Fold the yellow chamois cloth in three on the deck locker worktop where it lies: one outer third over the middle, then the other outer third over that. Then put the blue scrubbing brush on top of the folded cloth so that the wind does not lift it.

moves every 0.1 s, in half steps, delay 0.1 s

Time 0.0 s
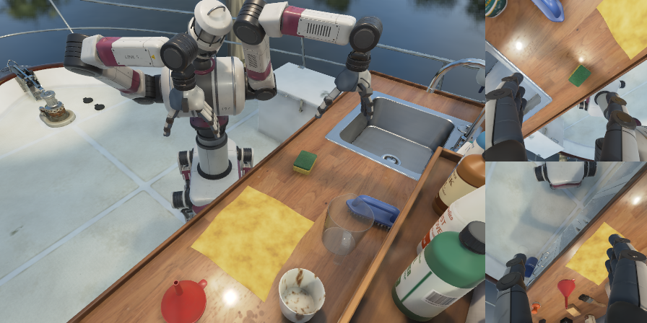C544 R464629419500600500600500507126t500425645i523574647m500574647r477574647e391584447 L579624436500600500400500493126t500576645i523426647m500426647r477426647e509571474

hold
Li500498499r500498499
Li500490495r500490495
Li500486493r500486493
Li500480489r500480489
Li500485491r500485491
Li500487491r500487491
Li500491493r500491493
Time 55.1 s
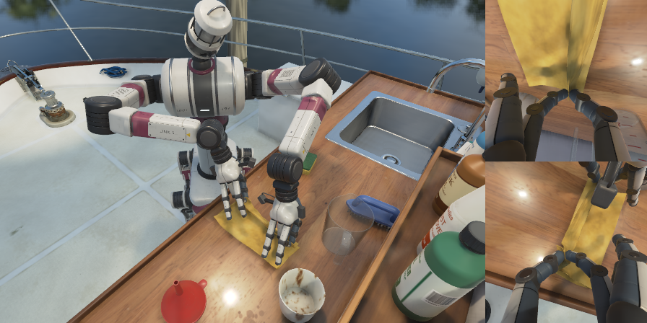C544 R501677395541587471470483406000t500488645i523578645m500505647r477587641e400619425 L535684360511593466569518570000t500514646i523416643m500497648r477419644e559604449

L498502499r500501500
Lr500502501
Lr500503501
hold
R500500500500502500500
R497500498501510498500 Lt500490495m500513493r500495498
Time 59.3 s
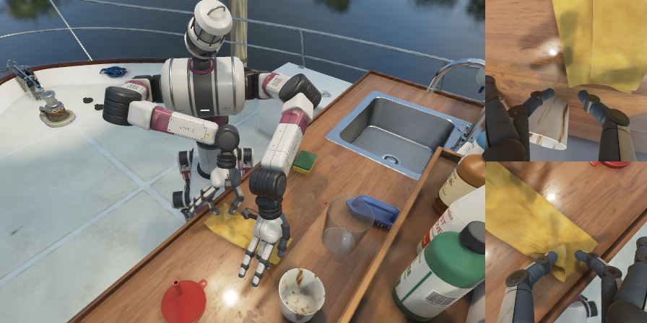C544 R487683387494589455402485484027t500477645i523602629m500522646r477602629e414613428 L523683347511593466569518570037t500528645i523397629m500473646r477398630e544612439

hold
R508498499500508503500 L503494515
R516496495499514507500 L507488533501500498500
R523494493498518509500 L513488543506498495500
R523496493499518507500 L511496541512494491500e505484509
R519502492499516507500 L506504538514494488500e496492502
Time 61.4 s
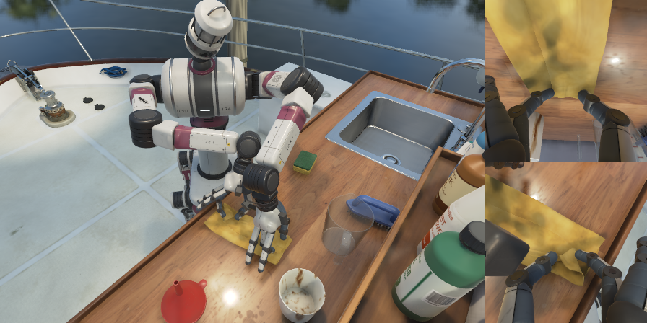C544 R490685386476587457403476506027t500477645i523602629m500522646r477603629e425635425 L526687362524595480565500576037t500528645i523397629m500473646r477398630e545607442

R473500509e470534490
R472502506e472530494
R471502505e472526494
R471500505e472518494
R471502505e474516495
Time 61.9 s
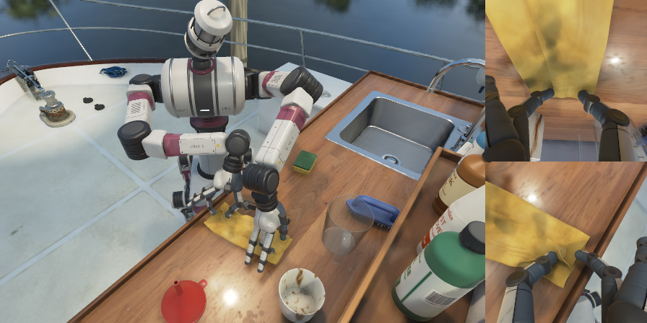C544 R483685387476587457403476506027t500477645i523602629m500522646r477603629e419642423 L526687361524595480565500576037t500528645i523397629m500473646r477398630e545607442

R472500501e472512496
R472500501e472508496
R470502500e472506496
R471502498
R471500498
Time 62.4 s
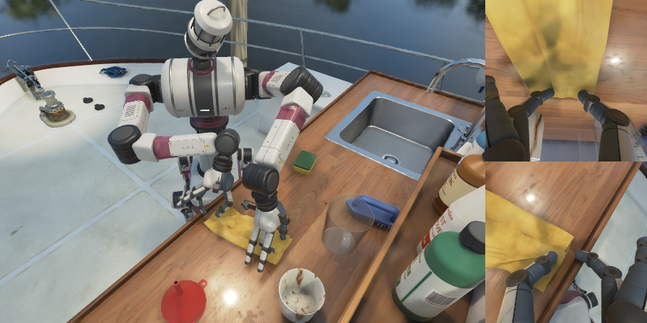C544 R475686388476587457403476506027t500477645i523602629m500522646r477603629e411645422 L526687362524595480565500576037t500528645i523397629m500473646r477398630e545607442

R472498496
R475498496
R484498495
hold
hold
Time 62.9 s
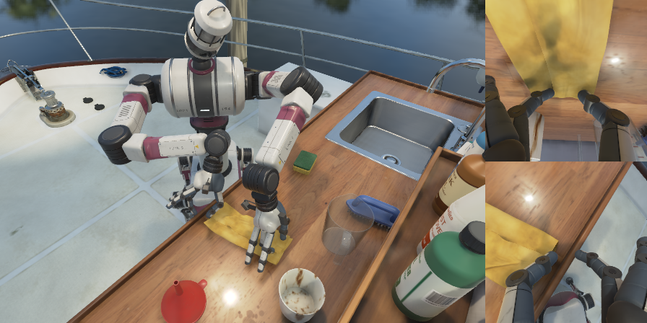C544 R469685387476587457403476506027t500477645i523602629m500522646r477603629e404644421 L526687362524595480565500576037t500528645i523397629m500473646r477398630e545607442

hold
R500476500500496500500 L500476500
R498452499500492500500e492450501 L502450501
R491438493500490500500e482424507 L505434509
R481436482500488500500e471418511 L512434520500498500500t500503500m500497500
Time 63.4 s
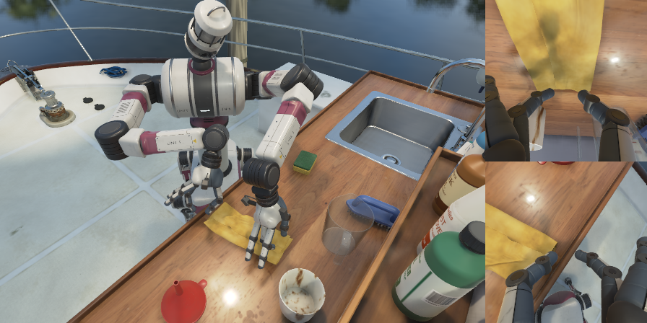C544 R468677386478587456403476501027t500477645i523602629m500522646r477603629e403635422 L527679362524595480566500576037t500528645i523397629m500473646r477398630e545603444

R466438466500480500500e453420514 L523434536498496506500
R451444452500474500500e438442515 L534434551496496512500t500504500m500496500
R441450442500470500500e431472515 L542434563496494515500t500504500m500496500
R435458437500470500500e432492513 L547440570496494515500t500504500
R435466434500472500500 L547448570497494513500t500505500m500496500
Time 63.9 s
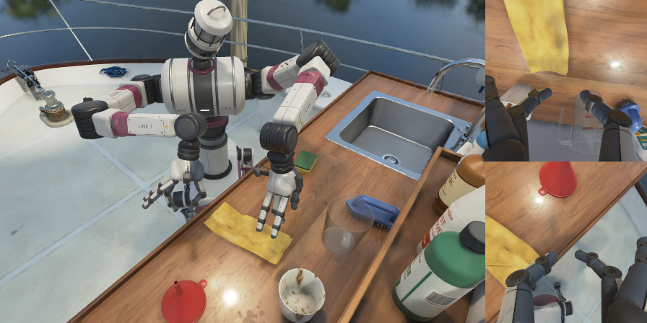C544 R457663375487587452405475481027t500477645i523602629m500522646r477603629e391623425 L534663374516596477562508578046t500532645i523397629m500469646r477398630e557593456

R441470439500476500500 L545456566497496513500
R453474453500480500500 L536464551498496509500t500504500m500497500
R468482470498486499500 L525474537498496506500t500502500
R483492482 L511488519500498503500m500498500
hold
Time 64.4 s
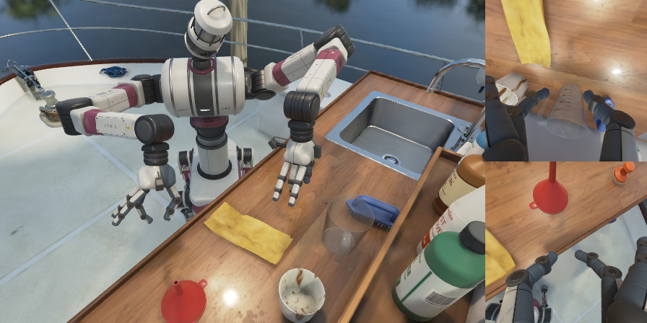C544 R445657363496587451410476464027t500477645i523602629m500522646r477603629e379622428 L543653388509596474559516579054t500537645i523397629m500465646r477398630e572588473

L501500498
hold
hold
hold
Lt500503501i500501502m500498501r500501501
Lt500512503i500508507m500489503r500507506
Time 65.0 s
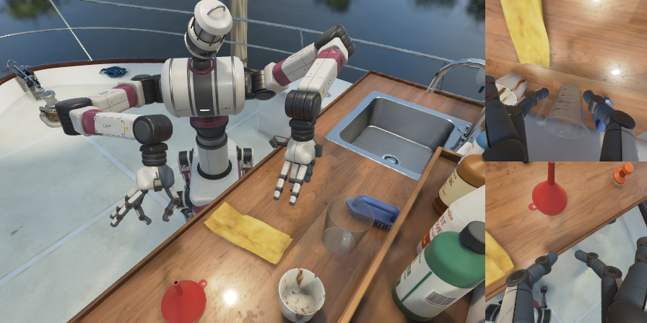C544 R445657362496587451410476464027t500477645i523602629m500522646r477603629e378622428 L544653388509596475559515580055t500537645i523397629m500464646r477398630e573588474

Lt500522503i500517512m500480503r500517512
Lt500531500i500521514m500469500r500522514
Lt500527498i500517510m500472497r500518510
Li500514506r500514506
Lt500510498r500508503
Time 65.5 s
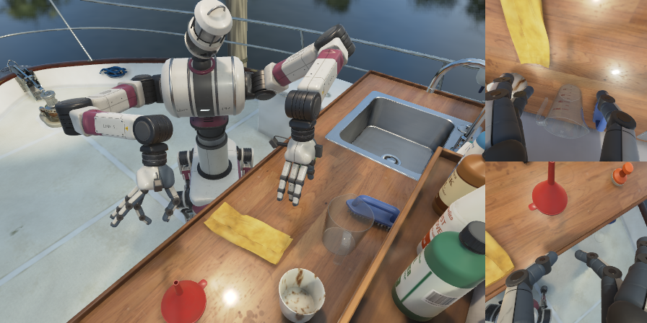C544 R445657362496587451410476464027t500477645i523602629m500522646r477603629e378622428 L544653388509596475559515580113t500565648i523417643m500434649r477418643e573588474

Lt500507498i500505502
Lt500504499
L508498503499500502500t500494499i500509501m500509500r500510501e514512501
L524492511t500489499i500513500m500512500r500513500e534524511
L544488519499498504500t500490499m500512500r500512500e551536522
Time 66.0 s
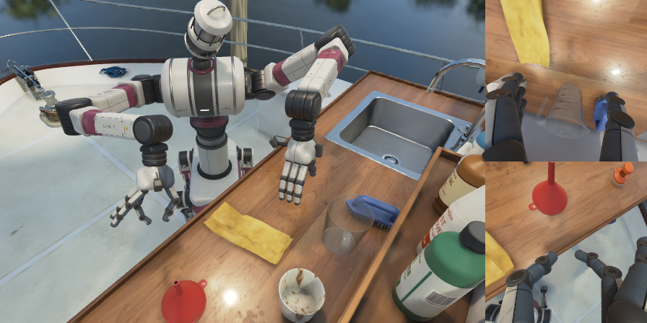C544 R445657362496587451410476464027t500477645i523602629m500522646r477603629e378622428 L544653388508596475559516580126t500574646i523428647m500429647r477428647e574589474

L556484523498498506500t500492499i500510499m500511500r500511500e559544528
L563484526498498506500t500493500i500511500m500511500r500512500e562554531
L569480528498498506500t500493500i500512500m500512500r500512500e559554535
L574480529499498504500t500493500i500512500m500511500r500511500e553556533
L574480529499498504500t500492500i500512500m500512500r500511500e547556534
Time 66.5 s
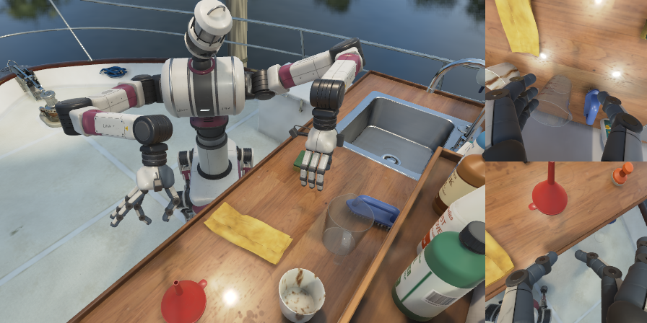C544 R445657362496587451410476464027t500477645i523602629m500522646r477603629e378622428 L559648394504596473557520580094t500560646i523447647m500448647r477448647e589602482

L575482528498496506500t500492499i500512500m500512500r500512500e540552531
L576484523498496506500t500491499i500512500m500511500r500511500e531542529
L576488516499498504500t500490500i500505500m500505500r500505500
L574496506499498504500t500489500i500504500m500504500r500504500
L571502494t500489500i500502500
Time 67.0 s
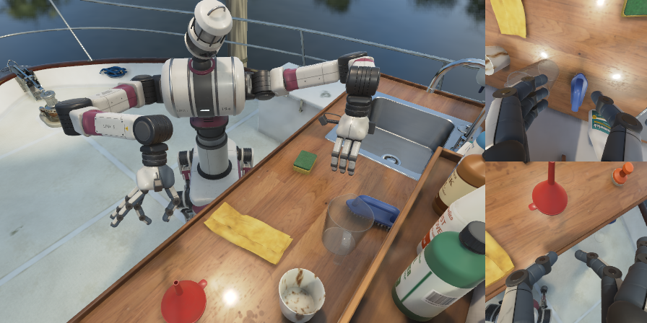C544 R445657362496587451410476464027t500477645i523602629m500522646r477603629e378622428 L579644401499596471553525581068t500549645i523463647m500464647r477463647e599614490

L566508483t500490500
L561514477t500496499i500504499m500504499r500504499
L559516473t500498500i500501500m500501500r500501500
L556520473t500495500i500503500m500502500r500502500
L550526475t500498500i500499500m500498500r500499500
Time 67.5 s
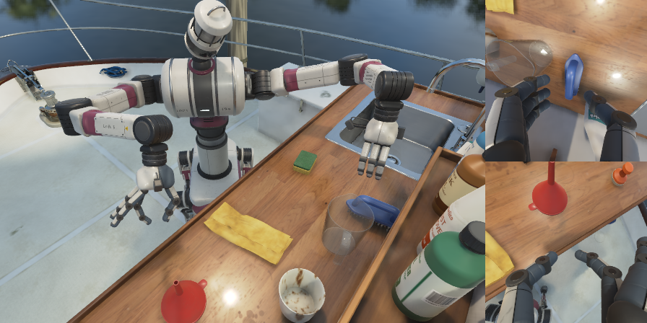C544 R445657362496587451410476464027t500477645i523602629m500522646r477603629e378622428 L596646397498596471553525581053t500538645i523467646m500467646r477467646e599615489

L540532481i500499500m500499500
L529536485
L519536489
L509534495
L504524498
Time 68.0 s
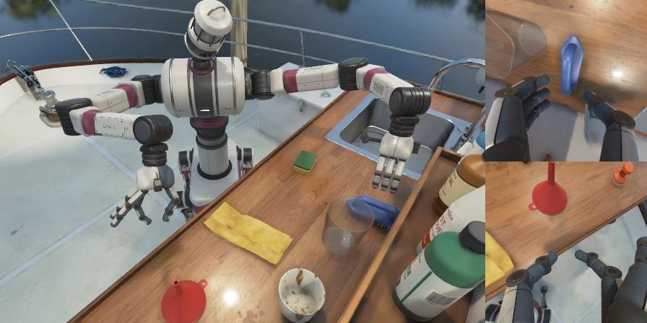C544 R445657362496587451410476464027t500477645i523602629m500522646r477603629e378622428 L606656392498596471553525581052t500536645i523466646m500466647r477466646e599618486

L500512500
Le504508501
hold
R500500500
hold
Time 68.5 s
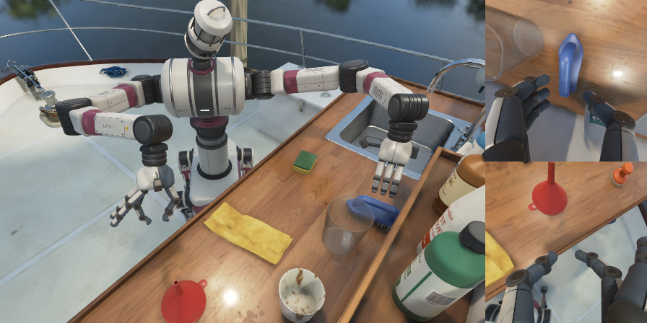C544 R445657362496587451410476464027t500477645i523602629m500522646r477603629e378622428 L607658392498596471553525581052t500536645i523466646m500466647r477466646e599619486

L501512496
L500532487
L498546483500502500500
L498548483
L498544486
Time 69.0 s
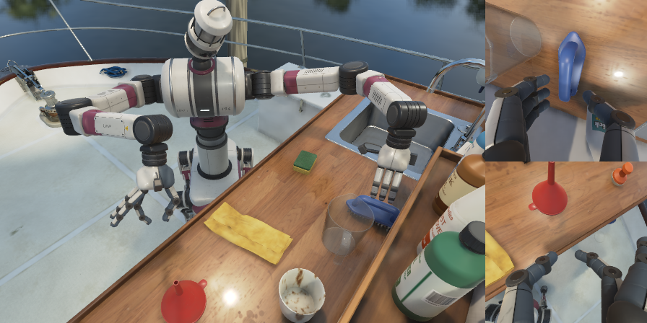C544 R445657362496587451410476464027t500477645i523602629m500522646r477603629e378622428 L607664390498596471553525581052t500536645i523466646m500466647r477466646e599621484

L499538489
L499530492
L501514496
hold
hold
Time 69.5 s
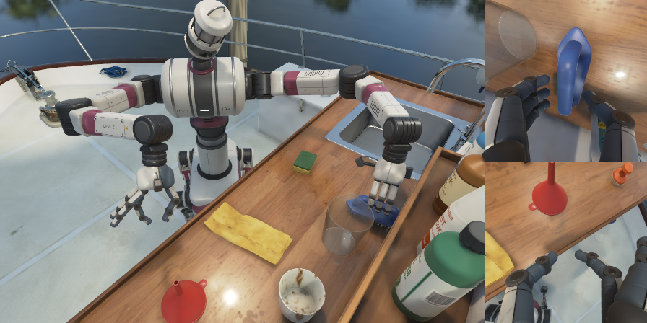C544 R445657362496587451410476464027t500477645i523602629m500522646r477603629e378622428 L606672387498596471553525581052t500536645i523466646m500466647r477466646e599623483

hold
Lt500495500i500505500m500505500r500505500
hold
Lt500495500m500505500r500505500
Lt500495500i500505500m500505500r500505500
Lt500495500i500505500m500505500r500505500
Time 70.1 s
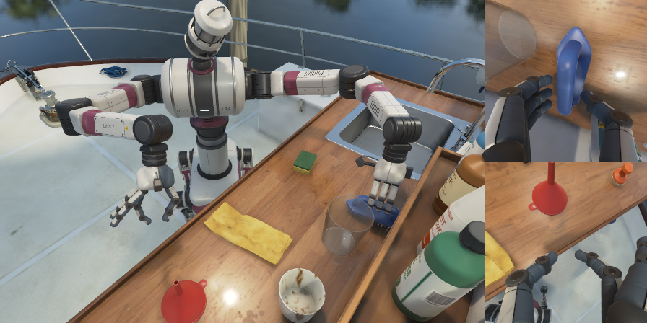C544 R445657362496587451410476464027t500477645i523602629m500522646r477603629e378622428 L606672387498596471553525581042t500531645i523471646m500472647r477471646e599623483

Lt500495500i500505500m500505500r500505500
Lt500495500i500505500m500505500r500505500
Lt500495500i500505500m500505500r500505500
Lt500495500i500505500m500505500r500505500
Lt500495500i500505500m500505500r500505500
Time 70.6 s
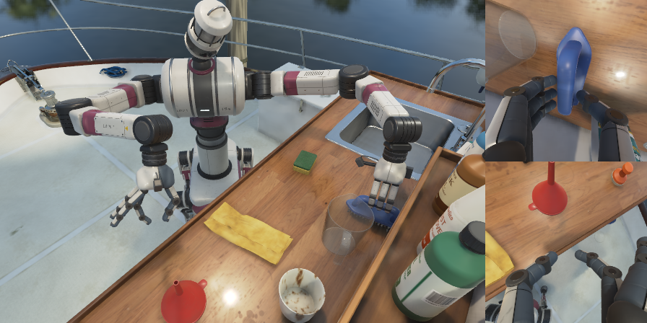C544 R445657362496587451410476464027t500477645i523602629m500522646r477603629e378622428 L606672387498596471553525581029t500525645i523478646m500478647r477478646e599623483

Lt500495500i500505500m500505500r500505500
Lt500495500i500505500m500505500r500505500
Lt500501500i500499500m500499500r500505500
Lt500498500i500501500m500501500r500501500
Lt500495498i500503499m500503499r500501499
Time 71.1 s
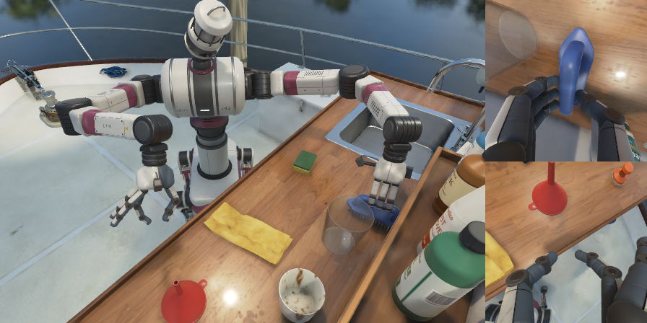C544 R445657362496587451410476464027t500477645i523602629m500522646r477603629e378622428 L606672387498596471553526581024t500523645i523481647m500481647r477483647e599623483

Lt500491497i500505499m500505499r500502499
Lt500490496i500505498m500506498r500504498
hold
Lt500491497
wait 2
L498476506
L496452512
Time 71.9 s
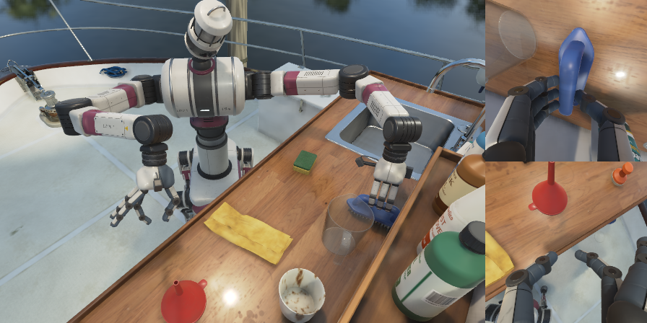C544 R445657362496587451410476464027t500477645i523602629m500522646r477603629e378622428 L606672387498596471553525581022t500521645i523482646m500482647r477483646e599623483

L485440519
L472444526
L452454539e512498530
L431466550502498501500
L415478558
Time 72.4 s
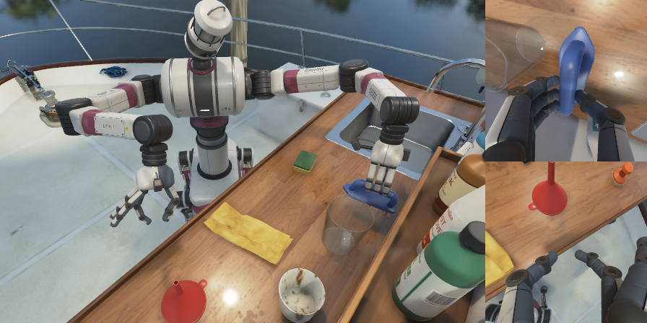C544 R445657362496587451410476464027t500477645i523602629m500522646r477603629e378622428 L600659393498596471553526581022t500521645i523482646m500482647r477484646e600620488

L408486560500498500500
L406490559e512514530
L406490556502498501500e509516517
L400492547
L395492535503498502500
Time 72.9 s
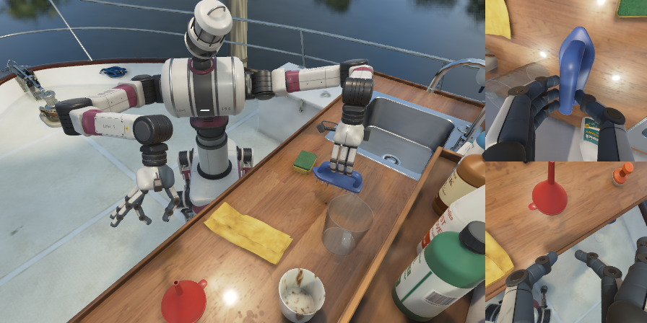C544 R445657362496587451410476464027t500477645i523602629m500522646r477603629e378622428 L576655408500595470552526582022t500521645i523482646m500482647r477484646e604623497

L389494513
L391500491
L396504468500500503500
L401506451e452458425
L407508438e446464420
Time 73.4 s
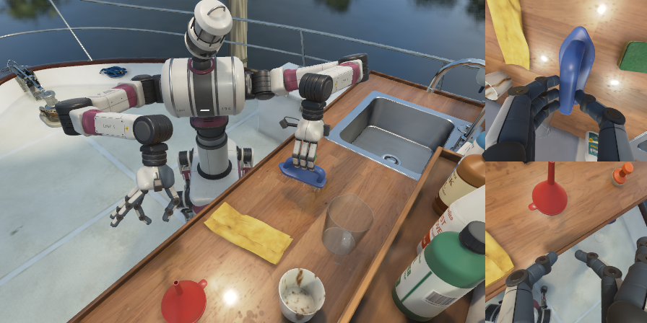C544 R445657362496587451410476464027t500477645i523602629m500522646r477603629e378622428 L546654408500596471551525583022t500521645i523482646m500482647r477484646e595611483

L410510430e435468414
L414512425
L418514426
L429522435
L443530443
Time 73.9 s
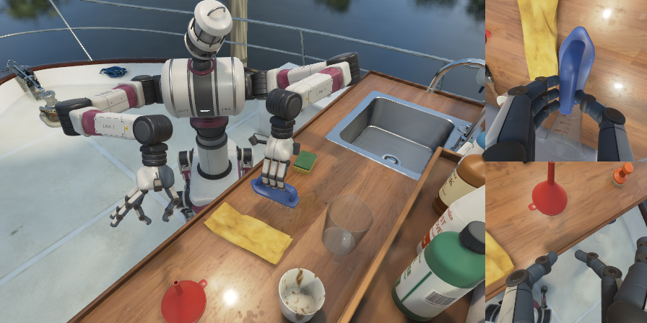C544 R445657362496587451410476464027t500477645i523602629m500522646r477603629e378622428 L526657392499596472550525583022t500521645i523482646m500482647r477484646e581605466

L458534453
L473532464
L486520479
hold
hold
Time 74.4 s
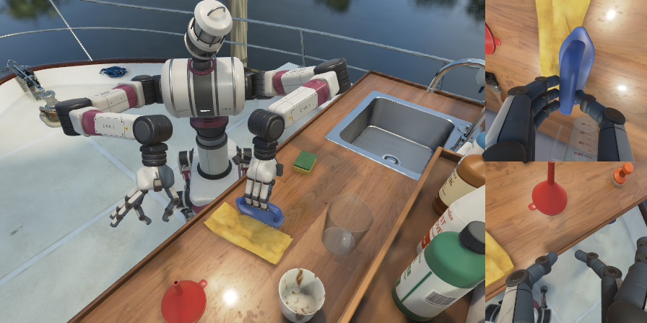C544 R445657362496587451410476464027t500477645i523602629m500522646r477603629e378622428 L516664381499596471550525583022t500521645i523482646m500482647r477484646e570606456

Li500504499m500506498r500502500
L498502499
L493510492
L488516486
L488520483
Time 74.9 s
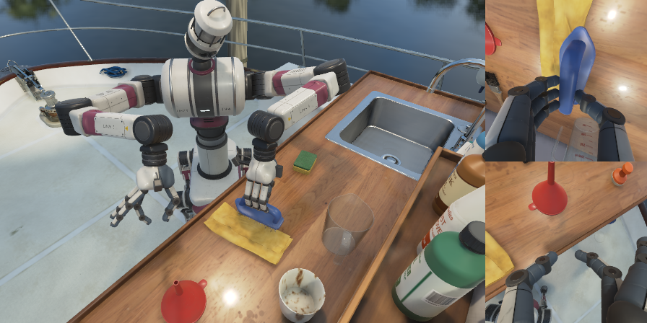C544 R445657362496587451410476464027t500477645i523602629m500522646r477603629e378622428 L515665380499596471550526582022t500521645i523482646m500482647r477484646e570606455

L488520483
L489520484
L490518487
L495512494
hold
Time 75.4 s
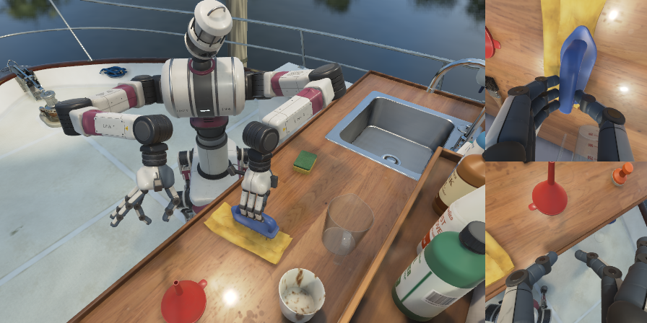C544 R445657362496587451410476464027t500477645i523602629m500522646r477603629e378622428 L512671376499596471550525582021t500521645i523482647m500482647r477484646e566608451

L500502500
hold
Lt500493498i500504499m500504499
Lt500498500i500501500m500501500r500501500
Lt500501500i500499500m500499500r500499500
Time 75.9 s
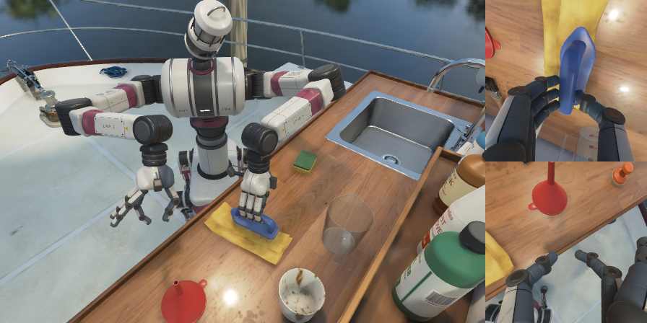C544 R445657362496587451410476464027t500477645i523602629m500522646r477603629e378622428 L512671376499596471550526582022t500521645i523481647m500482647r477484646e566608451

Lt500502500i500498500m500498500r500498500
Lt500503500i500496500m500497500r500496500
Lt500504500i500495500m500496500r500495500
Lt500512500i500488500m500487500r500486500
L500500500t500510500r500486501
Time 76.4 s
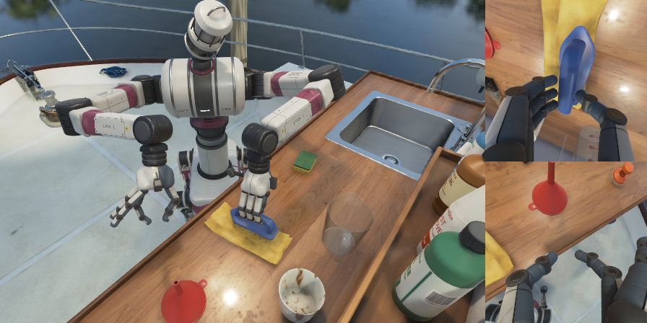C544 R445657362496587451410476464027t500477645i523602629m500522646r477603629e378622428 L512671376499596471550526582030t500525645i523477647m500478647r477479646e566608451

hold
Lr500495500
hold
hold
Lt500501500
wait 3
L500496500
L501480506
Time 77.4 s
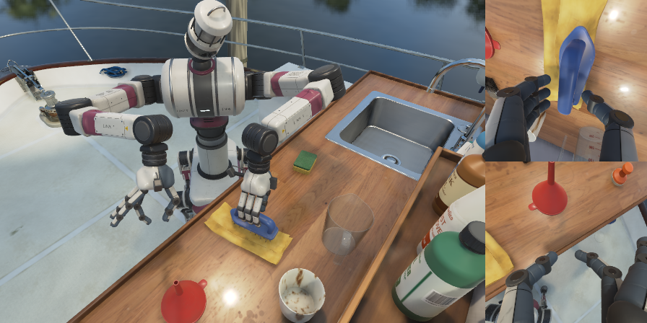C544 R445657362496587451410476464027t500477645i523602629m500522646r477603629e378622428 L512671376499596471550526582050t500535645i523467647m500467647r477467647e566608451

L500460513
L501446518
L500442523e507480518
L501444528
L499446537
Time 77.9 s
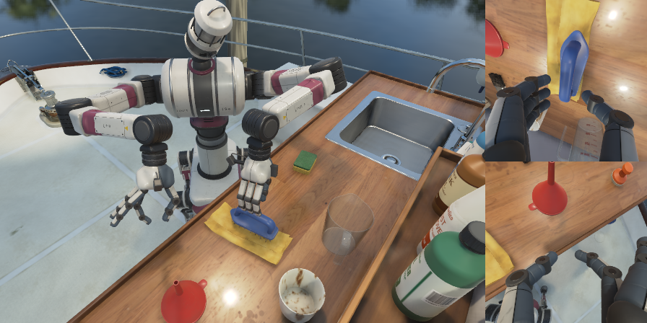C544 R445657362496587451410476464027t500477645i523602629m500522646r477603629e378622428 L512661379499596471551526582050t500535645i523467647m500467647r477467647e567604454

L496446555
L495448569
L495454575e522476540
L495460572e521484534
L496470558
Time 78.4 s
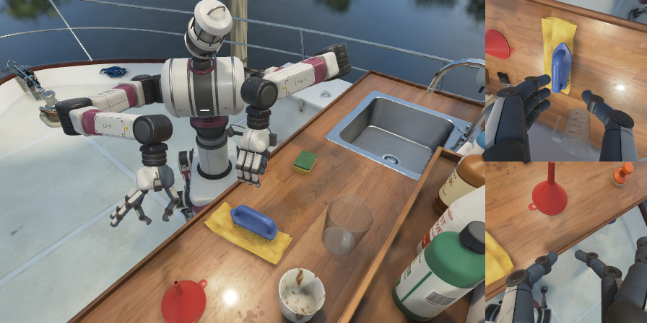C544 R445657362496587451410476464027t500477645i523602629m500522646r477603629e378622428 L511647394499595470550526582050t500535645i523467647m500467647r477467647e571596464

L498478539
L500490520
hold
L500500500
hold
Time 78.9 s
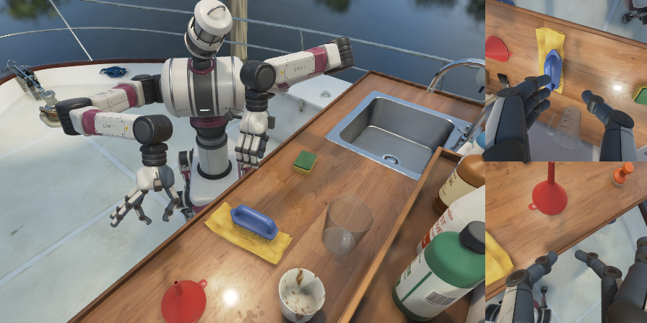C544 R445657362496587451410476464027t500477645i523602629m500522646r477603629e378622428 L510642404499596471550526582050t500535645i523467647m500467647r477467647e574594468

hold
hold
hold
hold
hold
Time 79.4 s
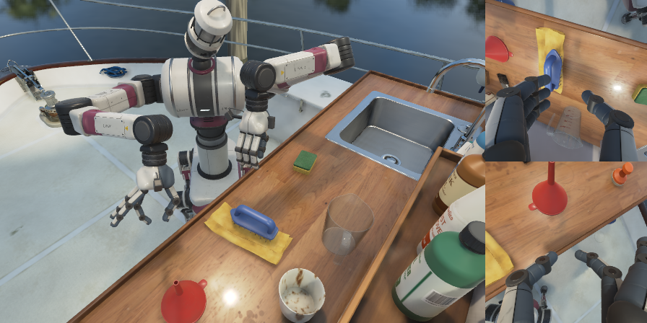C544 R445657362496587451410476464027t500477645i523602629m500522646r477603629e378622428 L510642404499596471550526582050t500535645i523467647m500467647r477467647e574594468

hold
hold
hold
hold
hold
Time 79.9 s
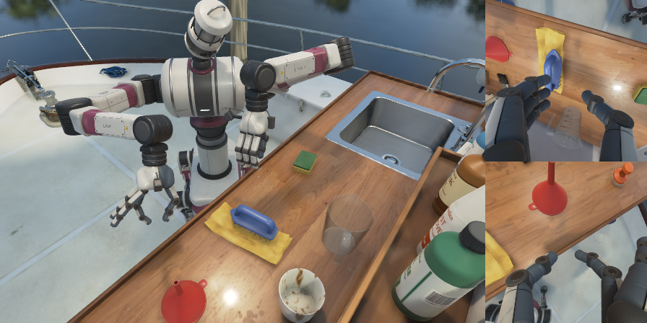C544 R445657362496587451410476464027t500477645i523602629m500522646r477603629e378622428 L510642404499596471550526582050t500535645i523467647m500467647r477467647e574594468

done
